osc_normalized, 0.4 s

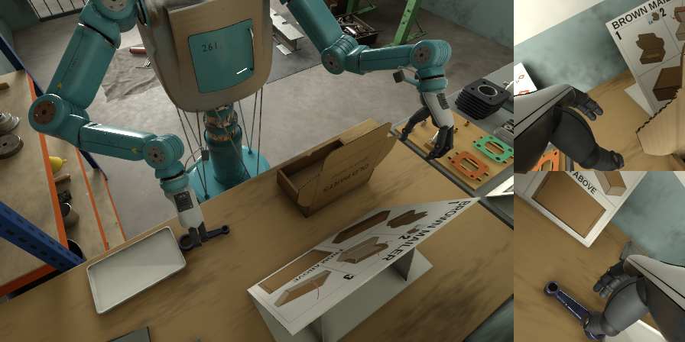R 532 -278 59, 0 1 -100, 99 -15 0, 40, tips 15 19 124, 21 74 125, 4 74 126. L 645 308 154, 7 -30 -95, -100 -4 -6, 68, tips 15 -5 124, 21 -88 126, 4 -89 125. Base. Camera 894 -293 722, -54 28 -80, 48 87 -3

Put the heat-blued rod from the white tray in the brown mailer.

[-0.001, 0.004, -0.203, 0.000, 0.000, 0.000, 0.41, 0.001, 0.030, 0.001, 0.000, -0.032, 0.000, 0.000, -0.040, 0.000, 0.000, 0.000, 0.000, 0.000, 0.000, 0.000, -0.42, 0.000, 0.000, 0.000, 0.000, 0.000, 0.000, 0.000, 0.000, 0.000, 0.000, 0.000, 0.000]
